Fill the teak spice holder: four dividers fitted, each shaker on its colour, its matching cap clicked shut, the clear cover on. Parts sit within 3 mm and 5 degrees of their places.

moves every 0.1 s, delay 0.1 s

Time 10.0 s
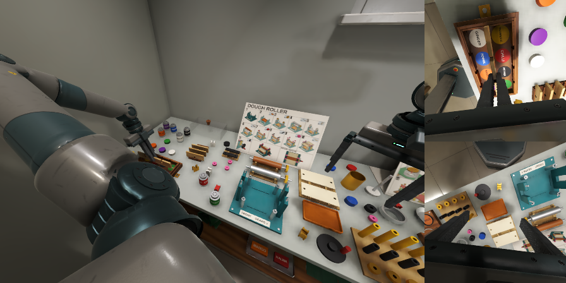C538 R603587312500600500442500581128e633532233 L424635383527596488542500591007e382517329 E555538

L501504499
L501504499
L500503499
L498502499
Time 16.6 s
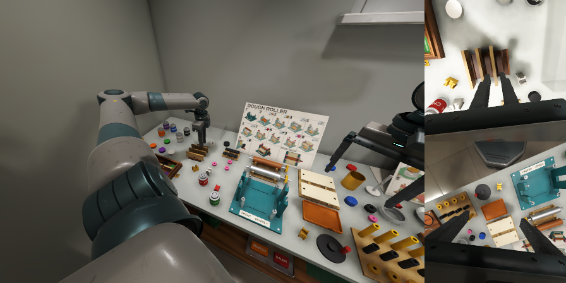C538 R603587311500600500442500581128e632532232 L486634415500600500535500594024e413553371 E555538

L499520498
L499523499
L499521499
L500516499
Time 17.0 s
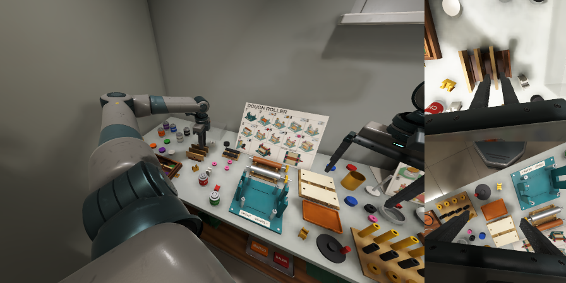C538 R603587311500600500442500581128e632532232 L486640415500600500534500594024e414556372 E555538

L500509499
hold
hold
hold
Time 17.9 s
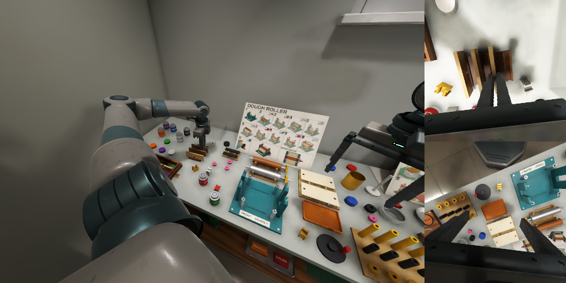C538 R603587311500600500442500581128e632532232 L486645415499600500535500594007e415558372 E555538

L500491499
L500478499
L499464499501496499500
L497455498501490499500
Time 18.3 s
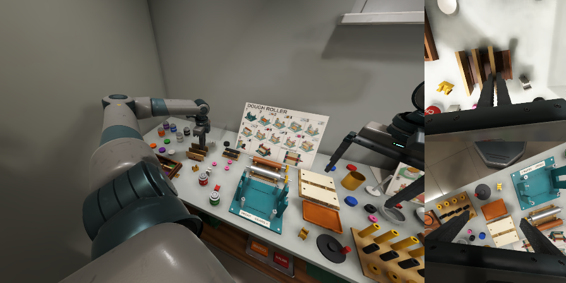C538 R603587311500600500442500581128e632532232 L486641415500600500535500594007e414558372 E555538

L489454496501484499500
L479459492500480499500
L468468489500478499500
L460477486500476499500
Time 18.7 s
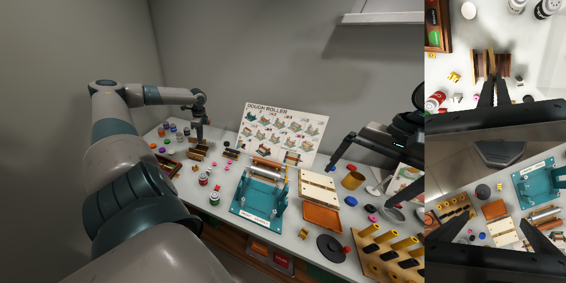C538 R603587311500600500442500581128e632532232 L482628414500600501518499598007e411544369 E555538

L455485485500476499500
L453491485500476499500
L451495485500476499500
L451497485500475499500
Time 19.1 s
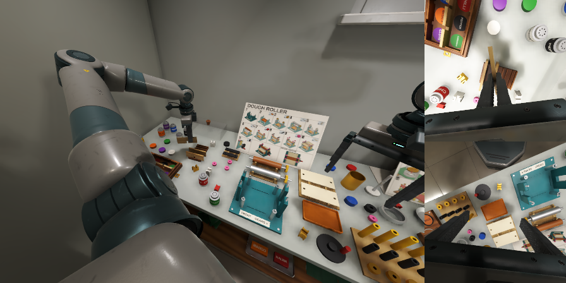C538 R603587311500600500442500581128e632532232 L468623409501600502491498600007e406523361 E555538

L451497485500475499500
L452497485500476499500
L452497485501476499500
L452498485501476499500
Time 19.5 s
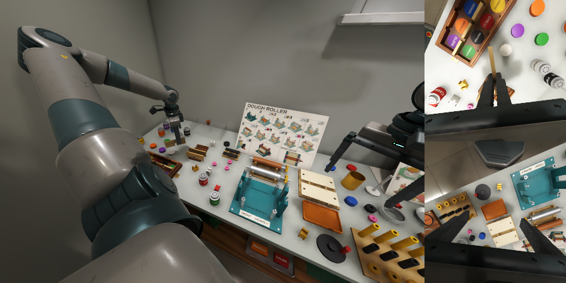C538 R603587311500600500442500581128e632532232 L452623405503600502463499593007e401512351 E555538

L452498484501476499500
L451498485500476499500
L451498484500476499500
L452498485500476499500
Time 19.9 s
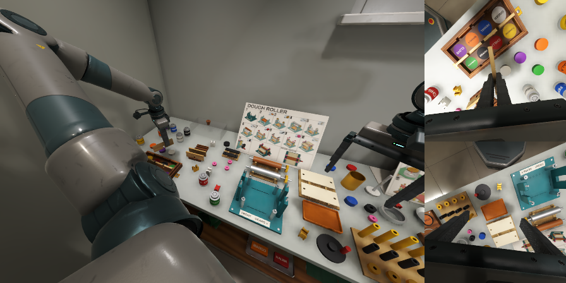C538 R603587311500600500442500581128e632532232 L436623400503600504439499580007e397505341 E555538

L452499485500476499500
L452502485501476499500
L456509486501476500500e496493487
L463517488501477500500e500498497
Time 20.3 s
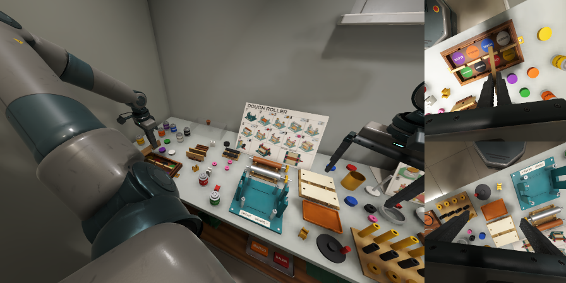C538 R603587311500600500442500581128e632532233 L421623396503600505420500560007e393501333 E555538

L474524492500481500500e502504507
L485525495500488500500e503508512
L493521497500494500500
hold
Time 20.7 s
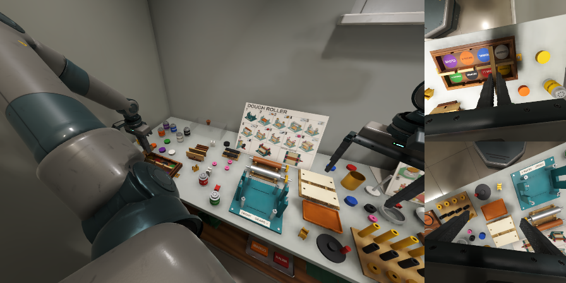C538 R603587312500600500442500581128e632532233 L413631394503600506410500543007e393501333 E555538

L499505498
hold
hold
hold
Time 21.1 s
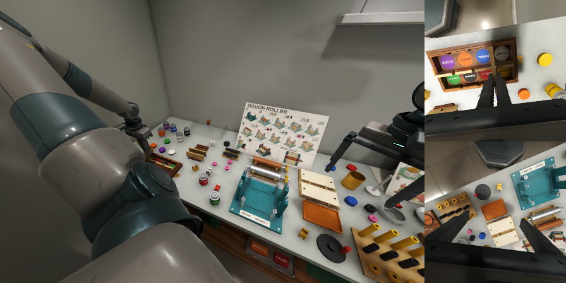C538 R603587311500600500442500581128e632532233 L412633393502600506409500542007e394502334 E555538

L501499500
L501501500500499500500
L501506500
L500511499
L500512499
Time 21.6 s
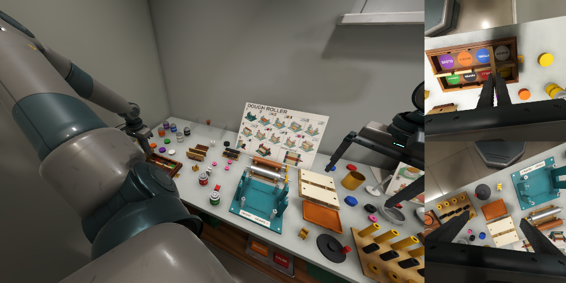C538 R603587312500600500442500581128e632532233 L413634394502600506409500542007e394503335 E555538

L500509499
L499504498
L498501496
L499500496
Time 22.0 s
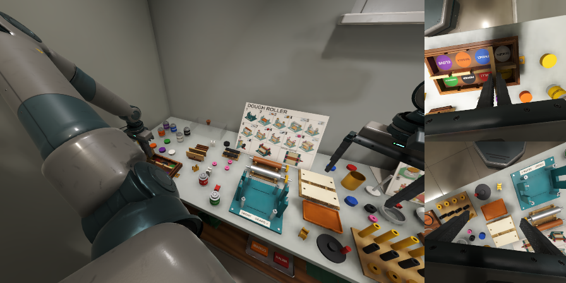C538 R603587311500600500442500581128e632532232 L413637394502600506409500541007e394505337 E555538

L499500497499500500500
L500502498497500501500
L500503498495500502500
L500504499495500502500
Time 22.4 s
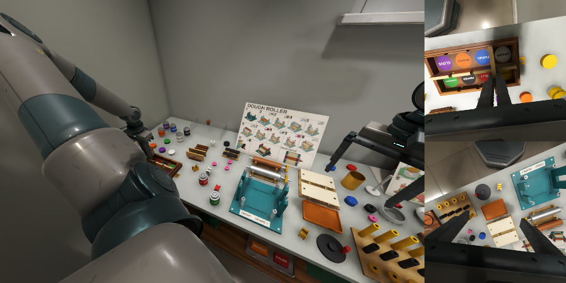C538 R603587311500600500442500581128e632532232 L413638393502600505409500542007e394505337 E555538

L500504499496500502500
L500502499497500501500
hold
hold
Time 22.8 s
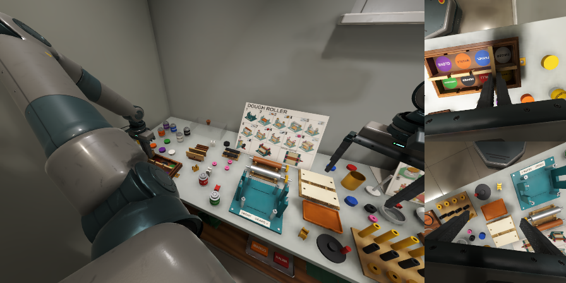C538 R603587311500600500442500581128e632532232 L413639394500600500409500542007e395507340 E555538

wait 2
L500503499
L500507499
L500510499
L500511499
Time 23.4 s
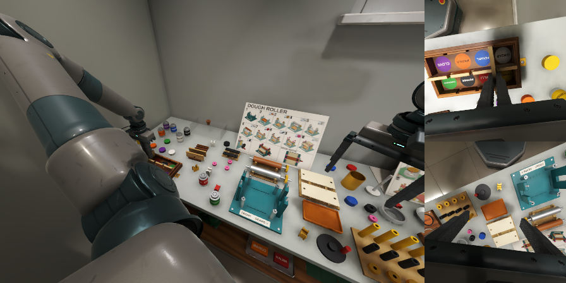C538 R603587311500600500442500581128e632532232 L413640394500600500409500541007e395508341 E555538

L500509499
L500506499
L500503499
L500501499
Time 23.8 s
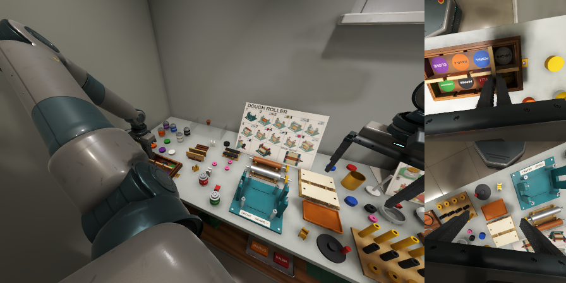C538 R603587311500600500442500581128e632532232 L413644394500600499409500541007e395510343 E555538

hold
hold
L500500499500500500517
hold
hold
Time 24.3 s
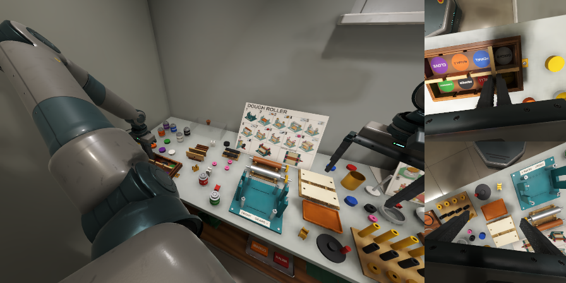C538 R603587312500600500442500581128e632532233 L413644394500600499409500541019e396510343 E555538

hold
L500491499
L500478499
L502466499501503499500
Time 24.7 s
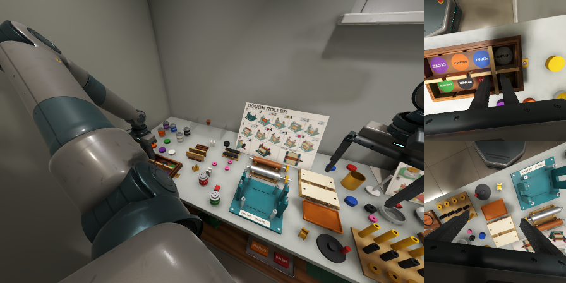C538 R603587311500600500442500581128e632532232 L413644394500600499409500541024e396510343 E555538

L507460499501509498500
L514462501501515497500
L524469504501520496500
L533478505501523496500
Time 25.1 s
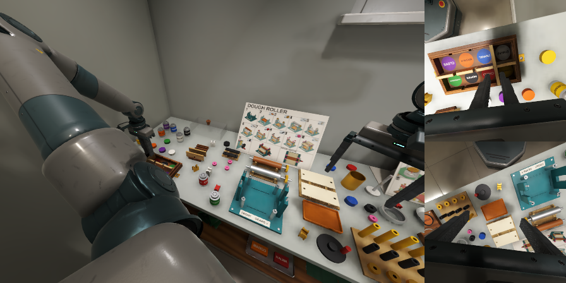C538 R603587311500600500442500581128e632532233 L415633394501600501413501549024e394505337 E555538

L539486506502524496500
L541491506502524496500
L542495506502524495500
L543497506502524495500
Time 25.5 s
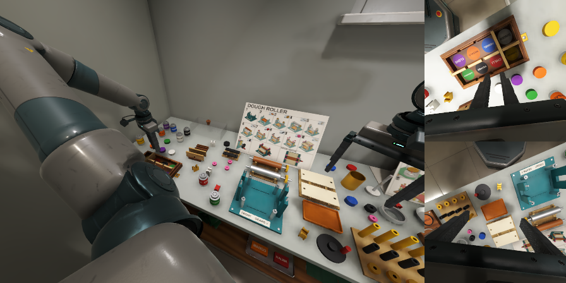C538 R603587312500600500442500581128e632532233 L426627396506600501428503570024e393506336 E555538

L543498506502524495500
L543498506502524495500
L543499506502524495500
L543499506502524495500
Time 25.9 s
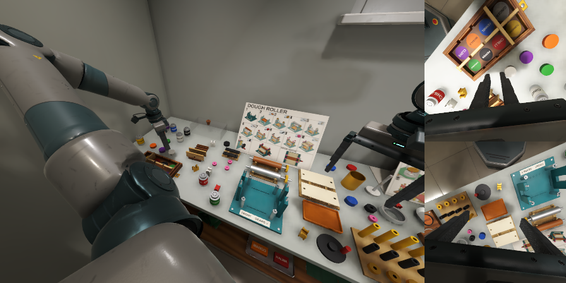C538 R603587311500600500442500581128e632532233 L440627399511599501450505587024e393511340 E555538

L543498506502524495500
L543498506502523495500
L543498506502523495500
L543498506502524495500
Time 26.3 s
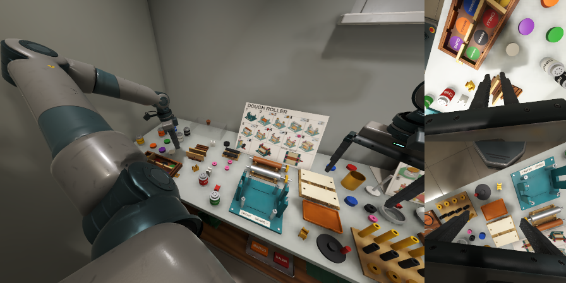C538 R603587311500600500442500581128e632532232 L454627401517599499476506597024e394518346 E555538

L543499506502524495500
L542499505502524496500
L542500505502524496500
L542502505503524495500
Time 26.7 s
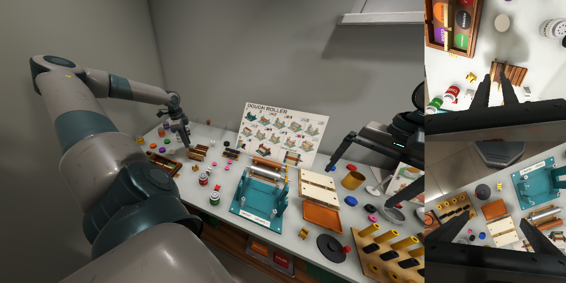C538 R603587311500600500442500581128e632532232 L468627404521598495503504600024e397527353 E555538

L541506505502523495500
L533511503502519496500
L521517502501513497500
L510516500
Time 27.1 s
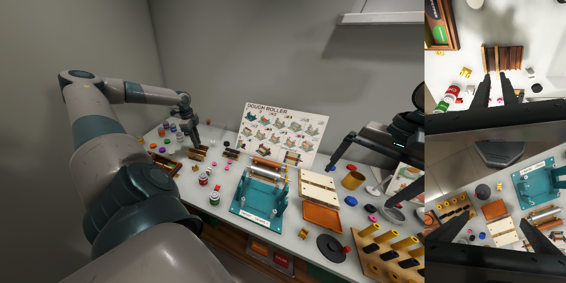C538 R603587311500600500442500581128e632532232 L481629406524597491529502596024e402537361 E555538

L503511499
hold
hold
hold
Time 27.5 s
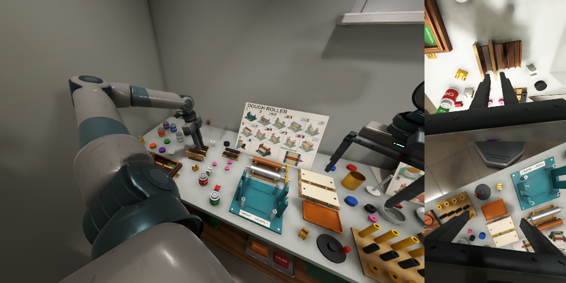C538 R603587311500600500442500581128e632532232 L484633406525596490535501594024e403540363 E555538

hold
L501507498501500500500
L501514498
L501521498
L500523498
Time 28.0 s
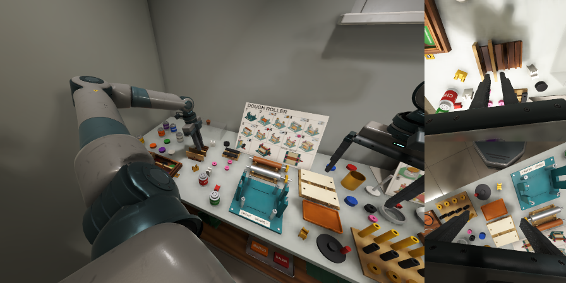C538 R603587311500600500442500581128e632532232 L484635406525597491535500594024e404540363 E555538

L500521499
L500516499
L499509498
L499504498
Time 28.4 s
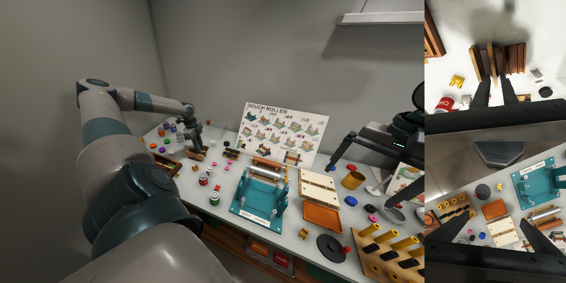C538 R603587311500600500442500581128e632532232 L484642406525597491535500594024e405543365 E555538

hold
hold
hold
L500499499500500500476
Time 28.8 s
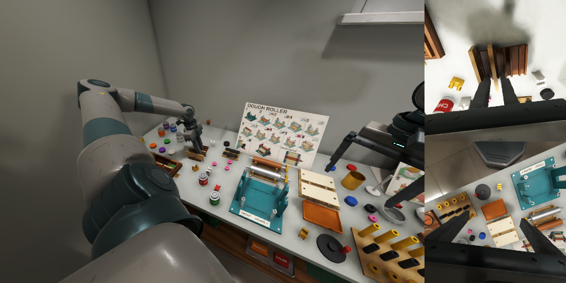C538 R603587311500600500442500581128e632532232 L484644406525597491535500594024e405543365 E555538

hold
hold
hold
L500491499
L500478499
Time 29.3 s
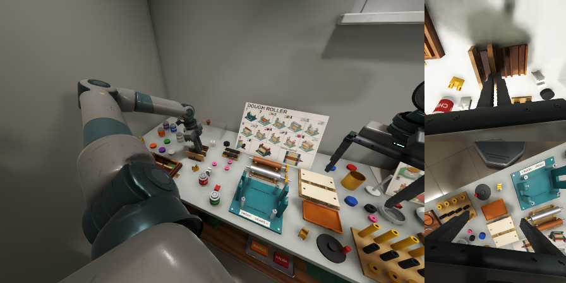C538 R603587311500600500442500581128e632532232 L484644406524597491535500594007e405543365 E555538

L500466499501496500500
L498459498501491500500
L494458497500485500500
L487461495500480499500
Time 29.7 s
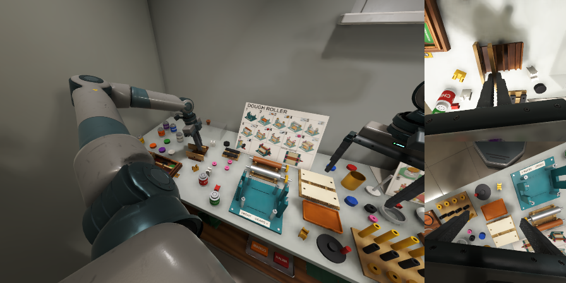C538 R603587311500600500442500581128e632532232 L484634406525597493529499596007e403540363 E555538

L479468493500477499500
L472476491500476498500
L467483489500476498500
L464489488500476499500
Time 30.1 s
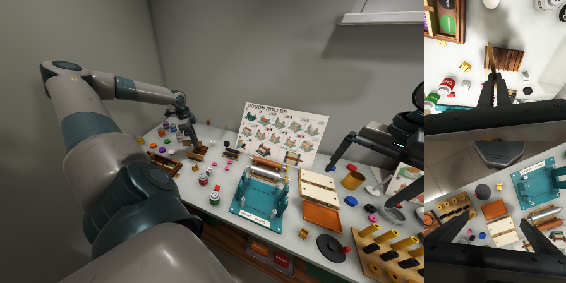C538 R603587311500600500442500581128e632532232 L477624404527596500504499600007e398529355 E555538

L462493488500476499500
L462496487500476499500
L461497487500476499500
L461497487501476499500
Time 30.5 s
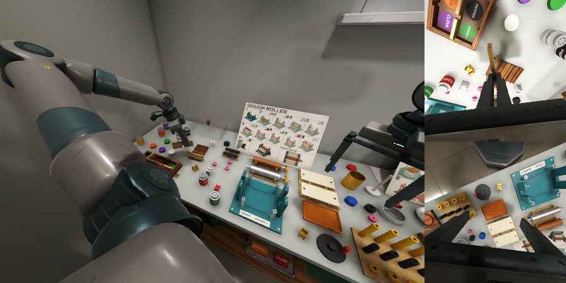C538 R603587311500600500442500581128e632532232 L465622400527596508477499597007e393518345 E555538

L461497487501476499500
L461498487501477499500
L460498487500477499500
L460498487500476499500
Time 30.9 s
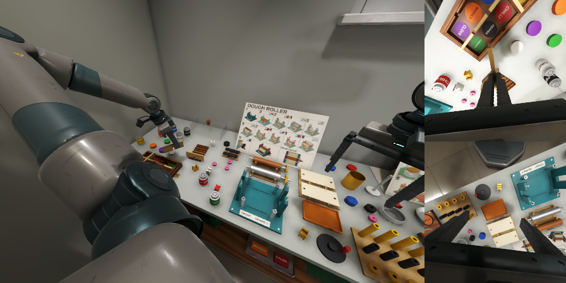C538 R603587311500600500442500581128e632532233 L453622397525595516451498587007e390509335 E555538

L460498487500476499500
L460499487500476500500
L460500487500476500500
L461503487500476499500
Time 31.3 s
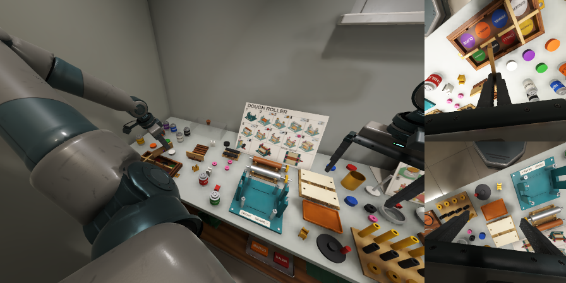C538 R603587312500600500442500581128e632532233 L440622393521595522429499571007e389501326 E555538

L464508489501476499500e516477499
L469516491501476499500e522480513
L479522492501480500500e518492520
L489525495500487500500e504508517
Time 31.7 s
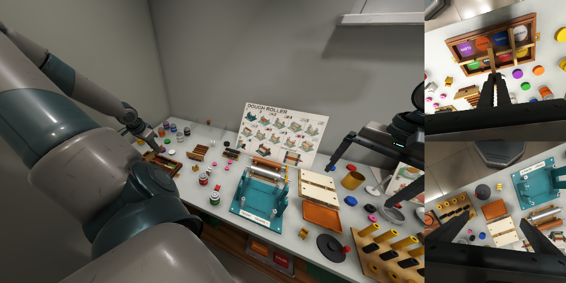C538 R603587312500600500442500581128e633532233 L428625390515595528413499549007e393494324 E555538

L495521497e495516511
L498512498e493514506
Le496507503
hold
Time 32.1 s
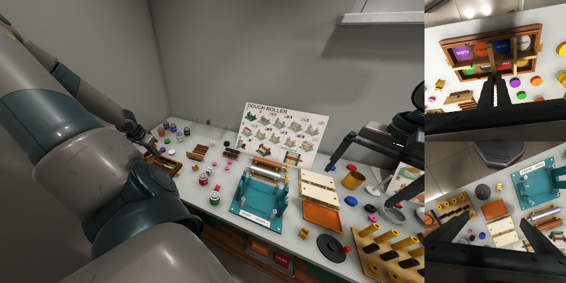C538 R603587312500600500442500581128e632532233 L426632389513595529409500542007e393497328 E555538

hold
L500499499
hold
hold
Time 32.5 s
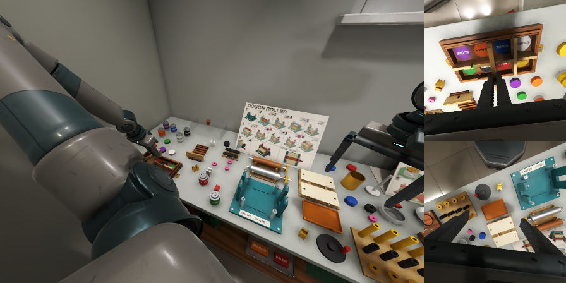C538 R603587312500600500442500581128e632532233 L426632389513595529409499542007e393498328 E555538

L499500499
L499500498
hold
L499499498501499499500
hold
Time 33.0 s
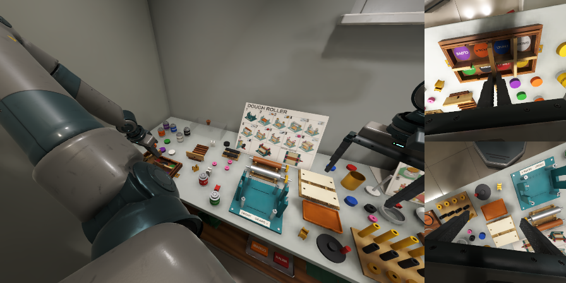C538 R603587312500600500442500581128e632532233 L426633389513595529409499542007e393498328 E555538

hold
L500499499500500500500
L500499499
L500499500
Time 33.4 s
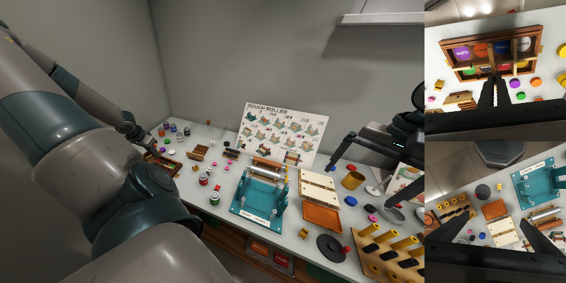C538 R603587312500600500442500581128e633532233 L426633389513594530409500541007e392498328 E555538

L499500500
L499505500
L500511499
L500512499
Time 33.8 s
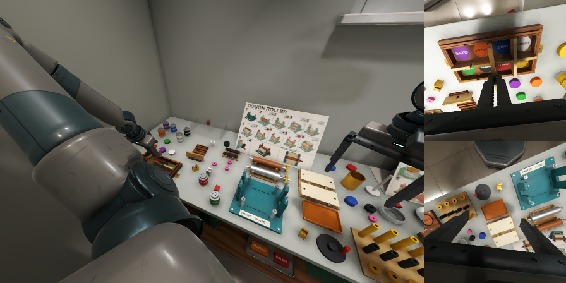C538 R603587312500600500442500581128e632532233 L426633389513595530409500541007e392499328 E555538

L500509499
L499504498
L499501496
L499500496
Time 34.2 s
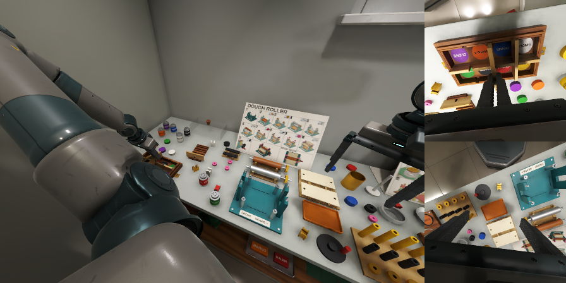C538 R603587312500600500442500581128e633532233 L426637389513595530409500541007e390503329 E555538

L500501497499500500500
L500502498497500501500
L500504499495500502500
L500504499495500503500
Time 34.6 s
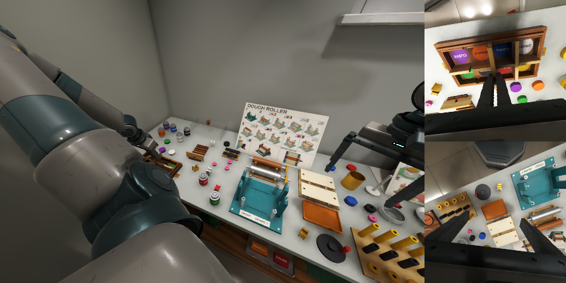C538 R603587312500600500442500581128e632532233 L426637389513595529409500541007e390502330 E555538

L500504499496500502500
L500502499497500501500
hold
hold
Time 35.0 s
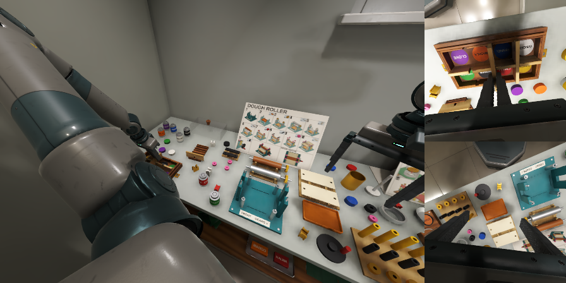C538 R603587311500600500442500581128e632532232 L426639389511596524409500541007e395501335 E555538

hold
hold
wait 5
L501502499
L501506499
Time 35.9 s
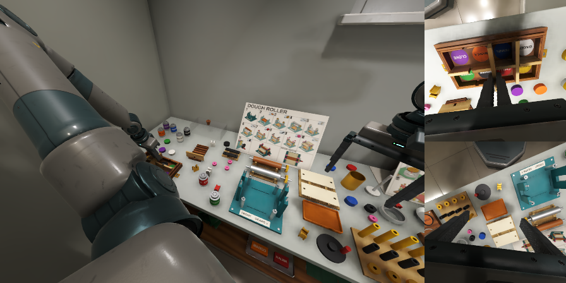C538 R603587312500600500442500581128e632532233 L426639389511597523409500541007e395501335 E555538

L501510499
L501511500
L501509499
L500507499
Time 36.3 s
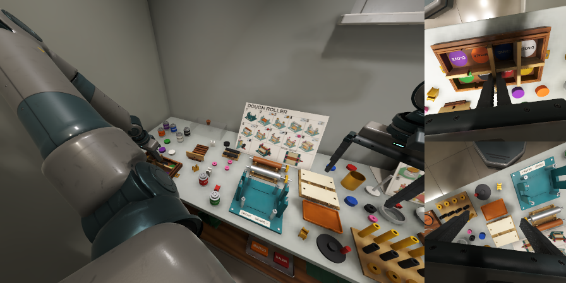C538 R603587312500600500442500581128e632532233 L426642389511597523409500541007e395503337 E555538

hold
hold
hold
hold
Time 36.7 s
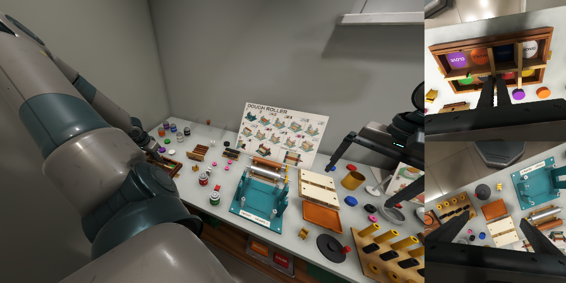C538 R603587312500600500442500581128e632532233 L426644390511597523409500541007e394505338 E555538

hold
L500500499500500500517
hold
hold
hold
